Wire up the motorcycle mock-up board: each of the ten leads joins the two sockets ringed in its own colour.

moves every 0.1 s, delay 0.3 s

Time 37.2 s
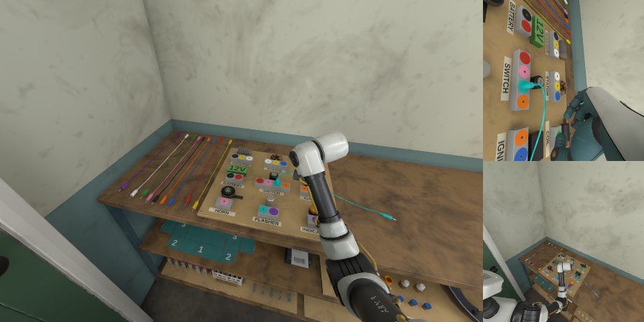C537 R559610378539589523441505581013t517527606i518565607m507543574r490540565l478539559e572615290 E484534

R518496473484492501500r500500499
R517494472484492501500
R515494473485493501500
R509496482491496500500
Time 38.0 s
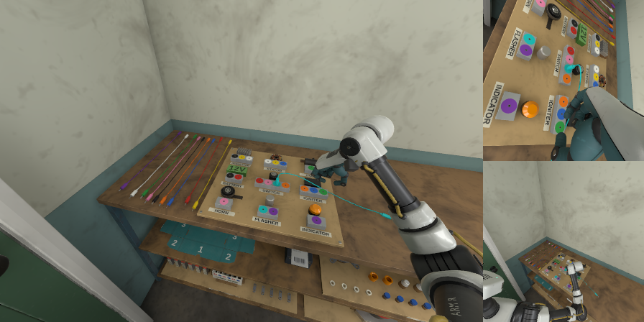C537 R574609358534594494427531561013t517527607i517567608m507544574r490540566l478539559e599595284 E484534

hold
hold
R499499500
hold
hold
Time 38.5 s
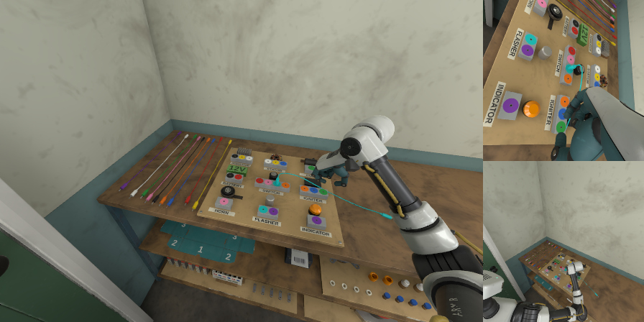C537 R574609358534594494427531561013t517527607i517567608m507544574r490540566l478539559e599595284 E484534

hold
B499499501
B498496504
B496492507
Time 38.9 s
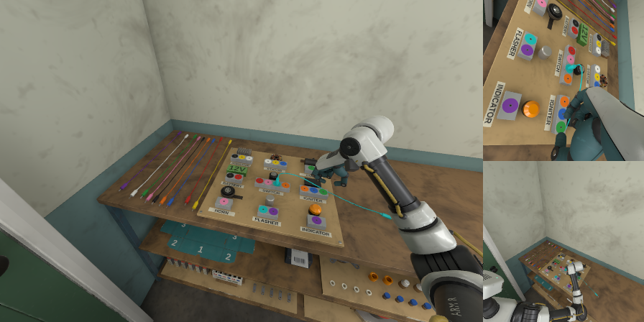C537 R574609358534594494427531561013t517527607i517567608m507544574r490540566l478539559e599595284 E484534

B493487511
B491483516
B490479520
B488475523
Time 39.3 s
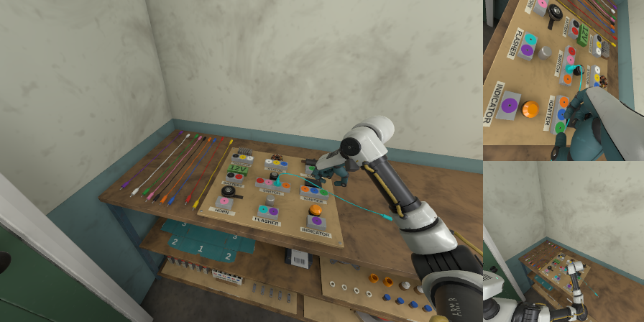C537 R574609358534594494427531561013t517527607i517567608m507544574r490540566l478539559e600595283 E484534

B486471525
B484468528
B483465531
B482463534
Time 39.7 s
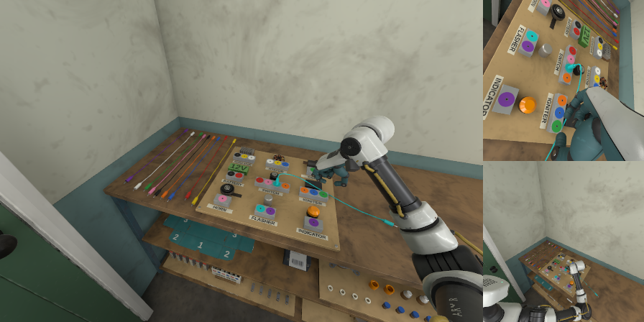C537 R574609358534594494427531561013t517527607i517567608m507544574r490540566l478539559e600595284 E484534

B482462535
B481460536
B480459537
R499498499 B480459537
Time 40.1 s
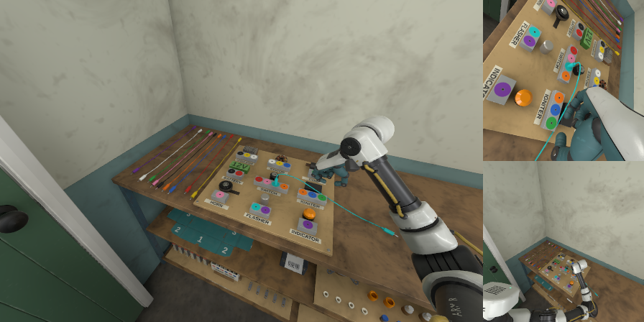C537 R574609358534594494427531561013t517527607i517567608m507544574r490540566l478539559e599595284 E484534

B480459537
B481460536
B481460536
B482462535
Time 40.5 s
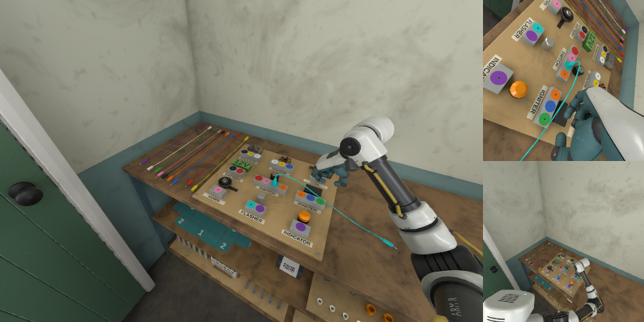C537 R574609358534594494427531561013t517527607i517567608m507544574r490540566l478539559e599595284 E484534

B483464533
B484467530
B485470527
B486472525
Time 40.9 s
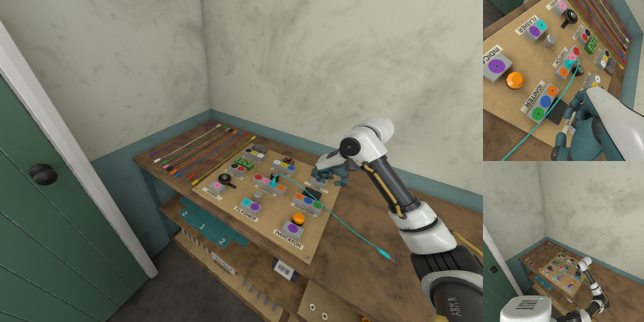C537 R574609358534594494427531561013t517527607i517567608m507544574r490540566l478539559e597595283 E484534

B488476522
B490480519
B492484515
B494488511
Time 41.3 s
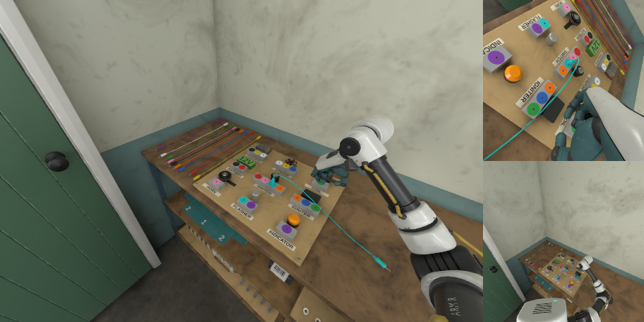C537 R573609358534594494427531561013t517527607i517567608m507544574r490540566l478539559e598595284 E484534

B496492507
hold
hold
hold
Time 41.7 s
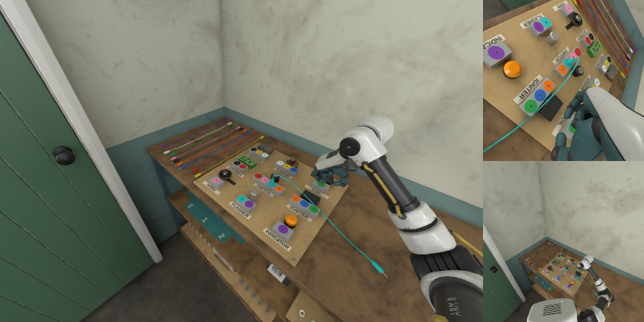C537 R573609358534594494427531561013t517527607i517567608m507544574r490540566l478539559e598595284 E484534

hold
hold
hold
hold
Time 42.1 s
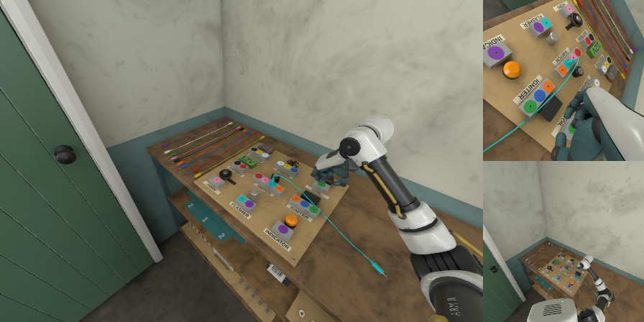C537 R574609358534594494427531561013t517527607i517567608m507544574r490540566l478539559e599595284 E484534

hold
hold
R520501508502496500500
R542504517504491500500
R555505517504488500500
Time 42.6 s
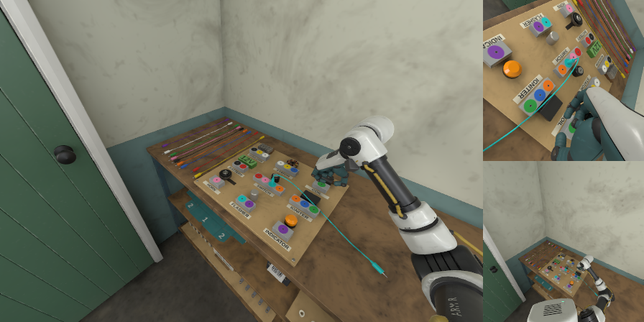C537 R574609358534594494427531561013t517527607i517567608m507544574r490540566l478539559e599595284 E484534

R555505512504487500500
R551507503502485500500
R546509495499483499500
R532514487496482500500
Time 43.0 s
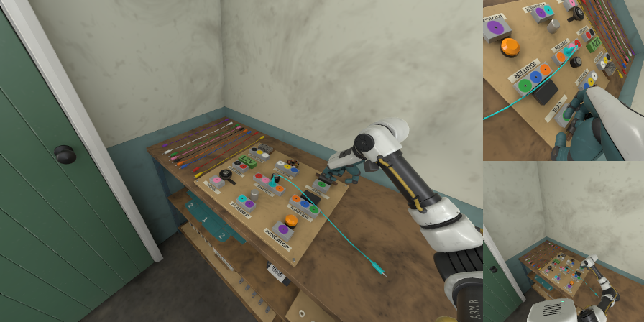C537 R591611364534594502420528552013t517527607i517567608m507544574r490540566l478539559e608584279 E484534

R518519482493482501500
R504523478491482502500
R494524476490482503500
R489523474490484503500
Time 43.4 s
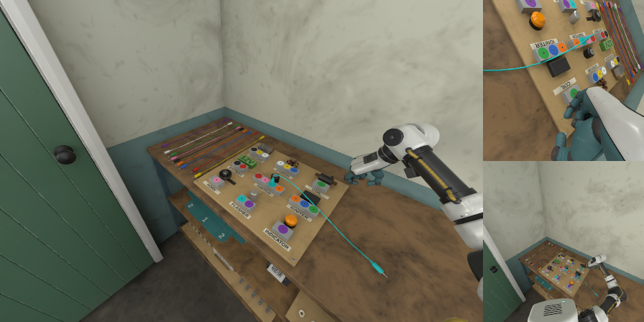C537 R608617362533594508409529530013t517527607i517567608m507544574r490540566l478539559e611579276 E484534

R486522471489484503500
R484520468489484504500
R484516467489484504500
R485514465488484504500
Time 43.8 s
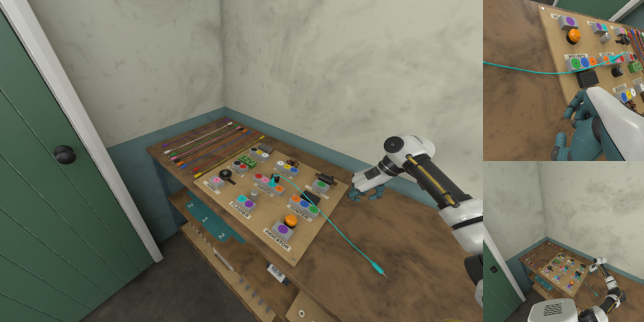C537 R606628352527596501404527502013t517527607i517567608m507544574r490540566l478539559e610582275 E484534

R485512464488484504500
R487509463489485504500
R490505462489485503500
R492501461488484503500
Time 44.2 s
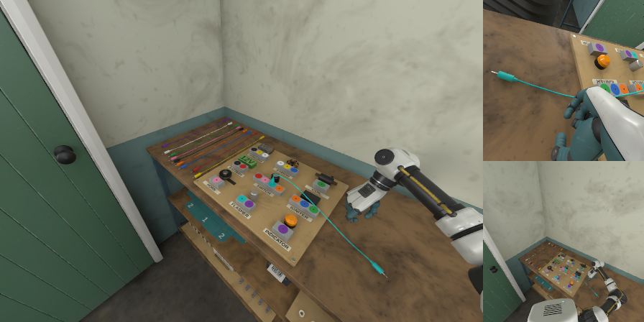C537 R599636338522597491405520475013t517527607i517567608m507544574r490540566l478539559e611583272 E484534

R495497461487485503500
R498494463487485502500
R499492468488487501500
R499493480493492501500
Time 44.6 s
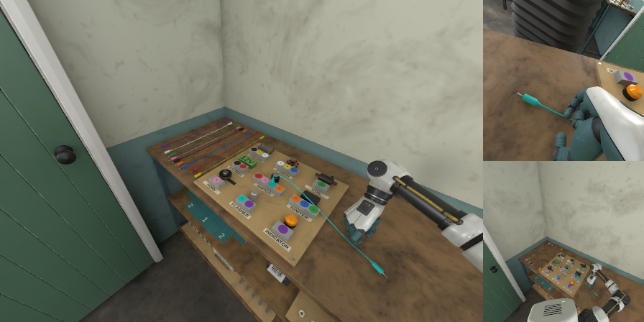C537 R595638322521596480413509451013t517527607i517567608m507544574r490540566l478539559e615578269 E484534

hold
R500498498499500500500
hold
hold
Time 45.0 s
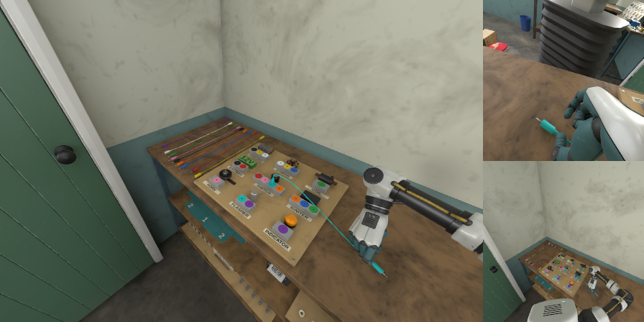C537 R595636311523593471422500437013t517527607i517567608m507544574r490540566l478539559e616573268 E484534

R505504493501501499500
R509510488501502499500
R507514490
R502515496
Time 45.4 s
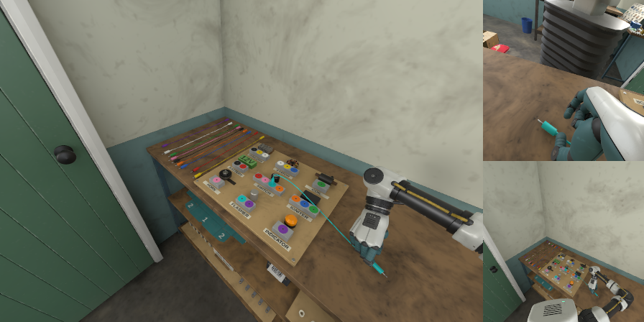C537 R595636310523593471422500438013t517527607i517567608m507544574r490540566l478539559e617570268 E484534

R500514499
R499509500
R498504499
hold
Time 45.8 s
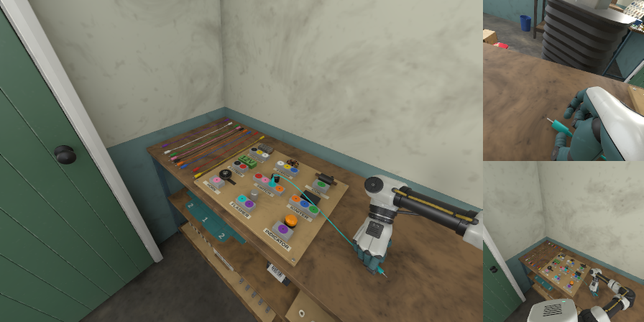C537 R598643307523593471421500439013t517527607i517567608m507544574r490540566l478539559e617572267 E484534

hold
Rt500505500i500496500
hold
Ri500496500
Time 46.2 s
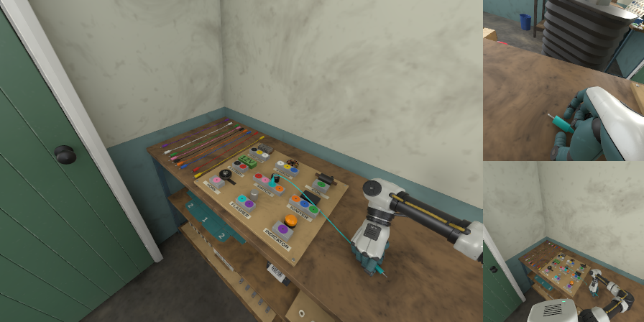C537 R598645308524593471421501439013t518527606i518566607m507544574r490540566l478539559e617575266 E484534

Ri500496501
Ri500496501
Rt499498501i500496501
Rt499497500i500496500
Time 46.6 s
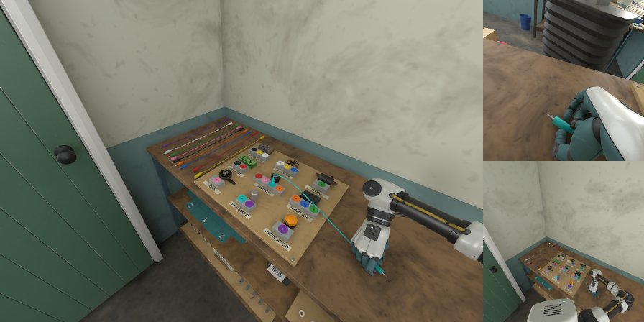C537 R598645307523593471421501439006t518532606i518561607m507544574r490540566l478539559e617575266 E484534

Ri500496500
Ri500496501
Ri500496501
Rt500502500i500499500
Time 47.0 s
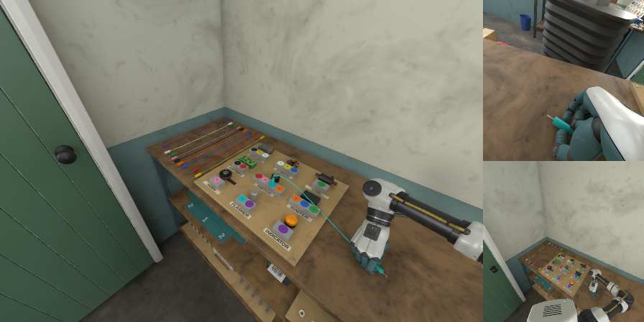C537 R598645307523593471421500439006t518530606i519557607m507544574r490540566l478539559e617575266 E484534

Rt501508497i501495496m500500497r500500498l501500498
Rt501513495i502491494r500500497
R500500499t501512495i502490494m500500497r500500497l501500497
R500497499t501512495i503487494m500500497r500500497
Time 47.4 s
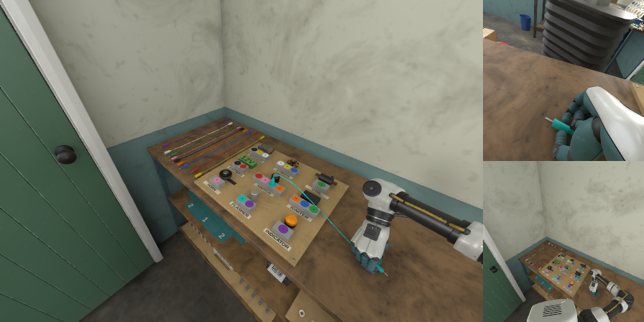C537 R598645307523593471421501439003t518532605i519555607m507544573r490540565l479539559e617575266 E484534

R500491499m500500497r500500497l501500498
R500488499499503500500t501509496i503488494m500500497r500500497l500500498
R500489498496509501500t500505497i502492495m500500497r500500497l500500498
R500492498494514502500t500503498i501494496m500500497l500500498
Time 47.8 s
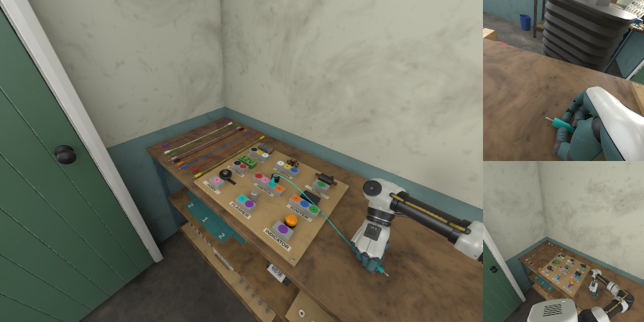C537 R598643307523593471421500439001t518534606i519555608m507544569r490540561l479540555e617572266 E484534

R501493499493516502500m500500497r500501497l500501498
R501493499493516502500m500500497l500501498
R500492499493515503500
R500491500494515503500
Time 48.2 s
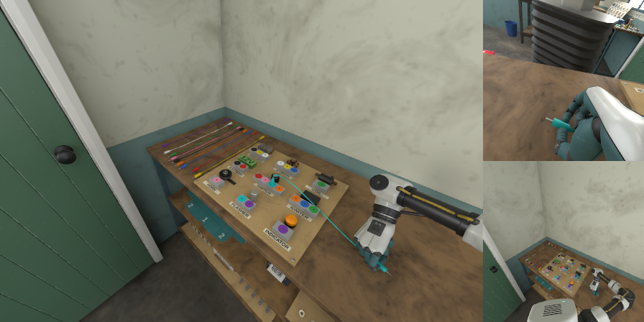C537 R599640307515591460411495454001t518534606i519556608m507544565r490540558l479540553e617570267 E484534

R500491501494515503500m500501499r500501499l500501499
R500490502493515503500
R500490502493515504500
R492488509498512505500r499502499
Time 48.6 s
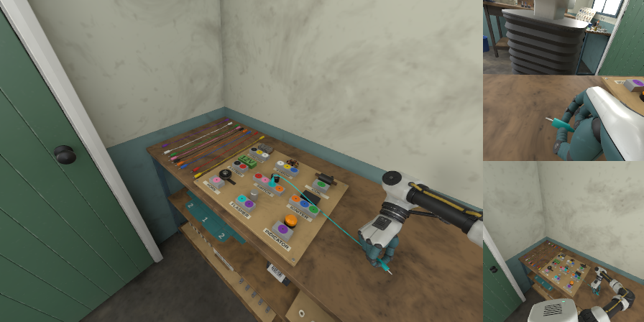C537 R598637307501587450404487476002t518534606i519556608m507545563r490541557l478541551e617570267 E484534

R479486522506506505500
R469482532512502505500
R465480535515501506500
R466478535516502506500t500505497i502491495
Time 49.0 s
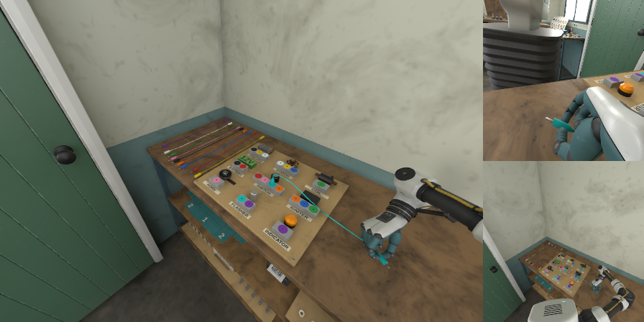C537 R594633312486585449402480492002t518534606i519556608m507545563r490543556l478542551e616571268 E484534

R468477534516502506500t500506496i502490494
R470475533516501505500t500508495i502489493
R470473534516502505500t501509495i503488492
R470473534517502504500t501510495i503487492
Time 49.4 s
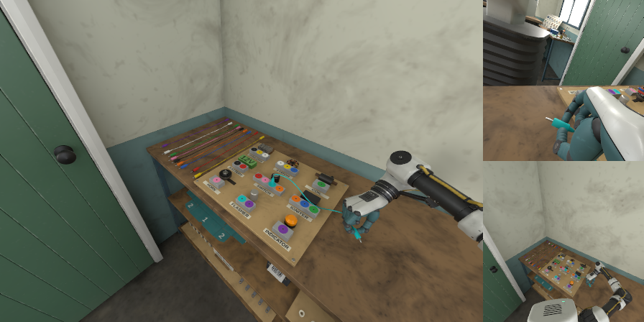C537 R580625328478593469404474489002t518534606i519556608m507545563r490543556l478542551e614576271 E484534

R470474533517503503500t501511494i503486491
R469477534517504501500t501509495i502488493
R469481535518505499500t502510495i503487492
R470487535518506497500t502511494i502486491
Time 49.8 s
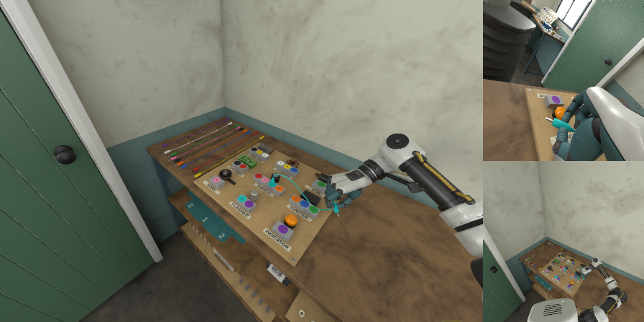C537 R568614344473596493405472485001t518534606i519556608m507545563r490543556l478542551e610581276 E484534

R471492533517507496500
R473496530516508494500
R475497528515509493500
R476496523513509491500
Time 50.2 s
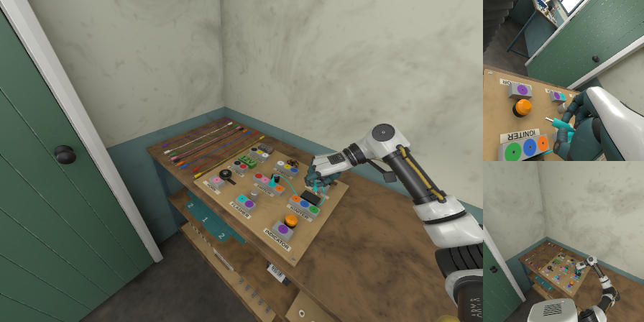C537 R555609360477595519403479486001t518534606i519556608m507545563r490543556l478542551e603590283 E484534

R476493518512510489500
R477487509508509487500
R479480499502509486500t501509495i503488493
R484481494499507488500t501507496i502490494
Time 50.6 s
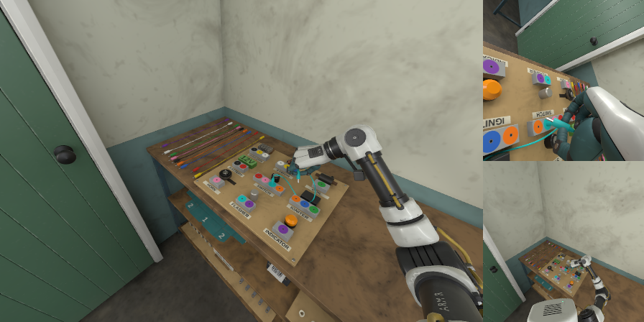C537 R546607371493592539400493497001t518534606i519556608m507545563r490543556l478542551e591600289 E484534

R493489495499504493500t501509495i503488493
Rt501508496i503489494
Rt500503498i501493496
hold
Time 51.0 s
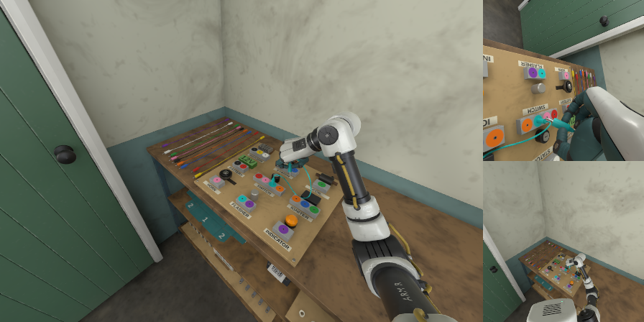C537 R541601371511591540401509506001t518534606i519556608m507545563r490543556l478542551e576606297 E484534

hold
hold
R497498499
hold
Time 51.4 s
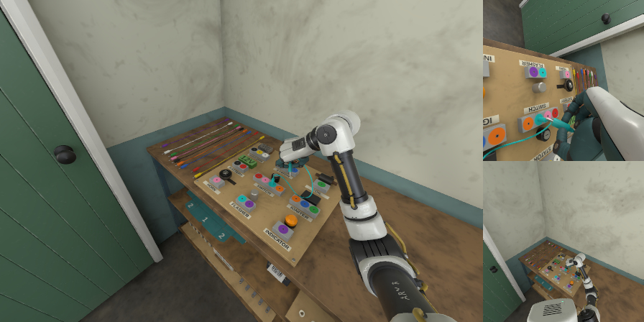C537 R541601371511591540401509506002t518534606i519556608m507545563r490543556l478542551e575606297 E484534

hold
hold
B498503500
B492512500
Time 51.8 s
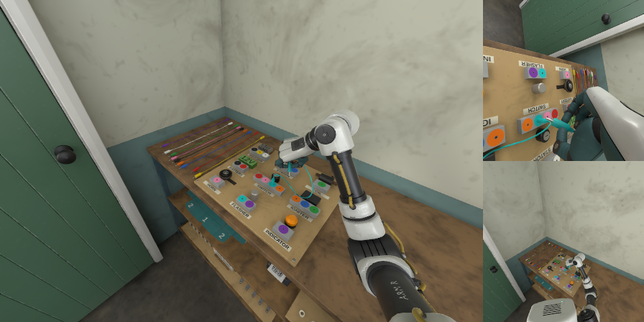C537 R540601371511591540401509506002t518534606i519556608m507545563r490543556l478542551e575606297 E484534

B485525499
B479534499
R495495494 B476538499
B477536499
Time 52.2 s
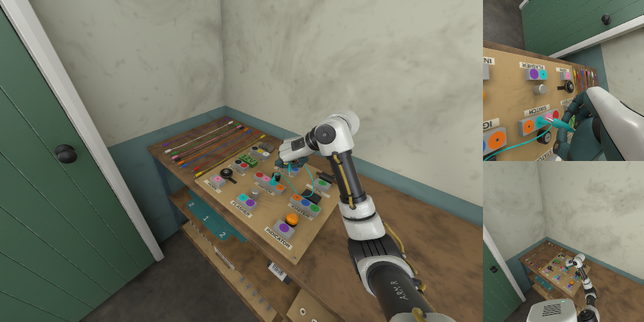C538 R539602370511591539401509506002t518534606i519556608m507545563r490543556l478542551e573606295 E484534

B482528499
B490515500
hold
hold
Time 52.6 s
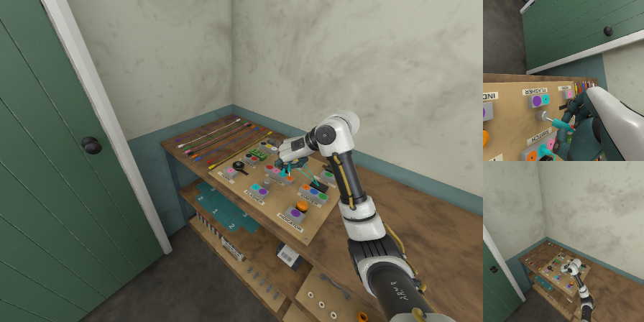C537 R541600371511591540401510506002t518534606i519556608m507545563r490543556l478542551e577606299 E484534

hold
hold
hold
hold
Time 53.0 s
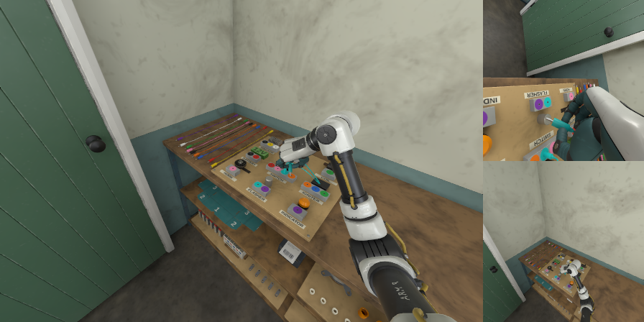C537 R541602371511591539401509506002t518534606i519556608m507545563r490543556l478542551e575606296 E484534

hold
hold
hold
hold
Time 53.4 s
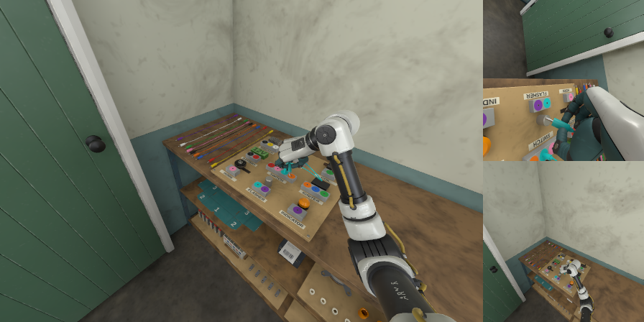C537 R540601371511591540401509506002t518534606i519556608m507545563r490543556l478542551e575606297 E484534

R494505508506503503500
R488513517513505506500
R484516520516507507500i502492495
R482514519516508506500t500505497i502491494
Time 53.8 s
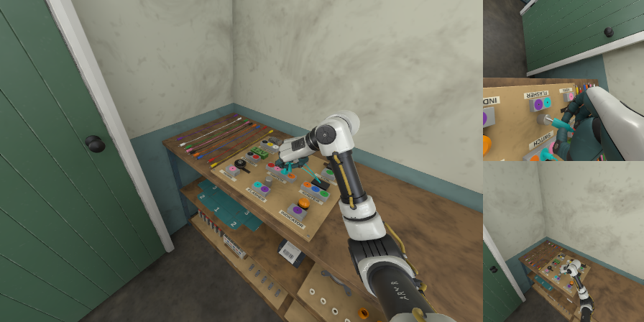C537 R540602372510590542401507508002t518534606i519556608m507545563r490543556l478542551e575607296 E484534

R478512518514509505500t500507496i502490493
R475509518513511503500t501508495i502488493
R475502520510513501500t501510495i503487493
R476498521507514499500t501511494i503486491
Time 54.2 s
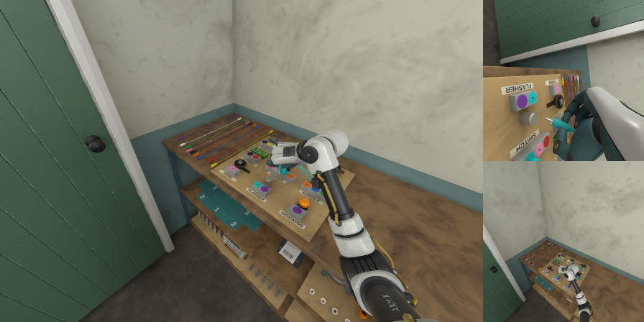C537 R532609382508580560402495520002t518534606i519556608m507545563r490543556l478542551e567617290 E484534

R480501515505515497500
R484508505505516495500
R488514495505516494500
R491518489505514494500
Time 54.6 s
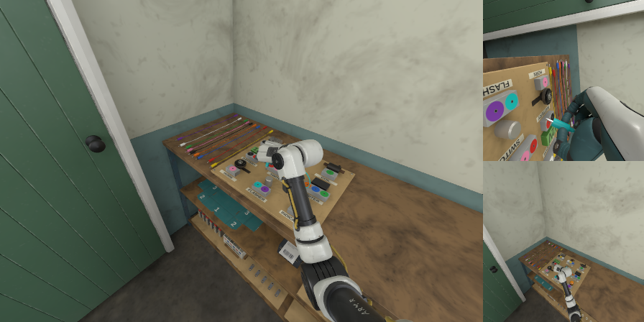C537 R524610391521573565408493538001t518534606i519555608m507545563r490543556l478542551e543623290 E484534

R494523490503509496500
R497524496t501509495i502488492
R500521499t501505497i502492495
R500514499t500503498i500493496
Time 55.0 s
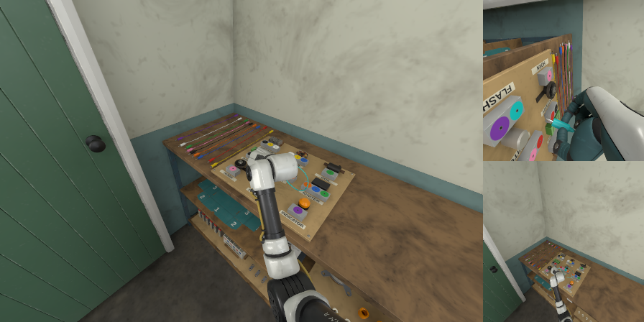C537 R521618388538567564416496555001t518534606i519555608m507545563r490543556l478542551e527628281 E484534

R499506499
Rt501503498
hold
hold
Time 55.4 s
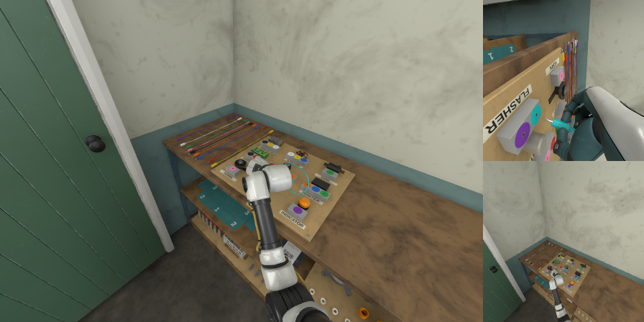C537 R521625388539567563417496555002t518534606i519556608m507545563r490543556l478542551e527630278 E484534

hold
hold
R500498499
R501497499
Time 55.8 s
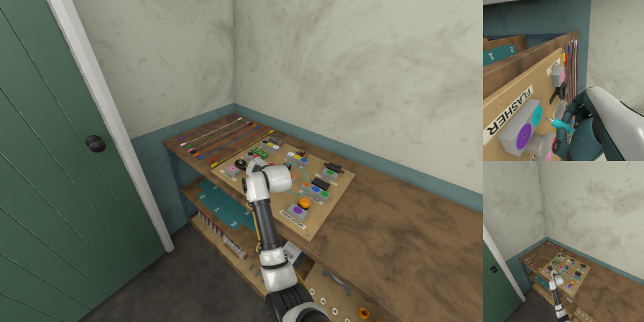C537 R521625388539567563417496555002t518534606i519556608m507545563r490543556l478542551e527630278 E484534

hold
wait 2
R499504499
R498509500
R498510499
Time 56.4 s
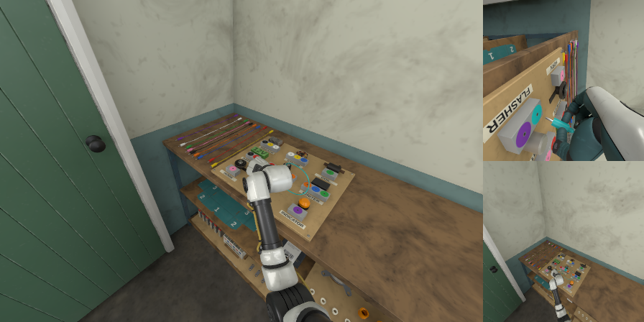C537 R521625388539567563417496555002t518534606i519556608m507545563r490543556l478542551e528630278 E484534

R498505499
R499502498
Rt500504497i502492495
R499501497t500506497i502491494
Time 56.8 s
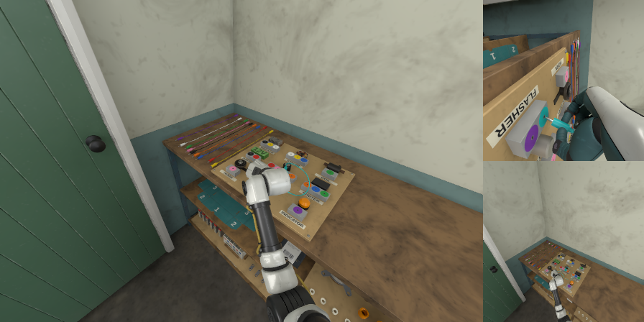C537 R520628389539567564417496555002t518534606i519556608m507545563r490543556l478542551e528630276 E484534

R499501496t500507496i502489493
R499502495t500508496i502488493
R499501496t501510495i501487492
R498500495t502508496i499488493
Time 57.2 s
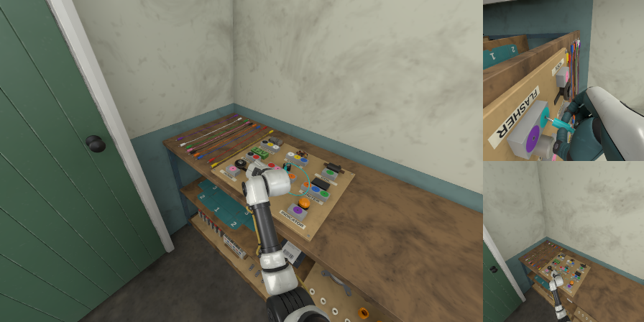C537 R520629388539567564417496555002t518534606i521556608m507545563r490543556l478542551e528631276 E484534

R496499495t504509495i501488492
R495500495t503511494i503486491
R495501495
R495501495t503511494
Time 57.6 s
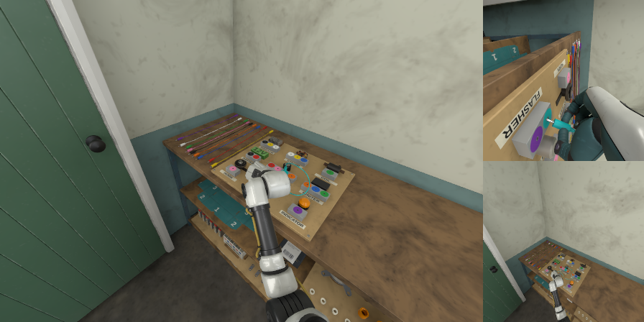C537 R520629387539567564417496555001t516534606i519555608m507545563r490543556l478542551e527631275 E484534

R496501495i503487491
hold
hold
hold
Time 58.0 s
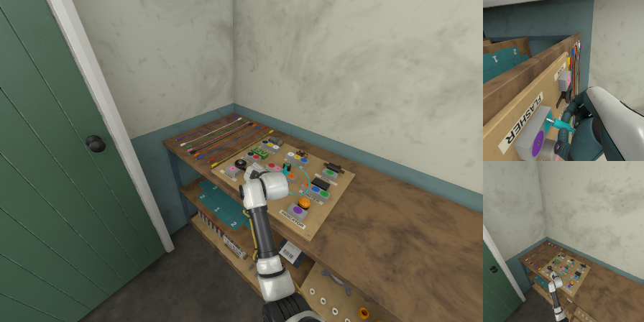C537 R518629385539567564417496555001t516535606i519556608m507545563r490543556l478542551e525631273 E484534

Rt502507497i502490494
R499498499t501503499i501494497
R499494499i501493496
R499490499
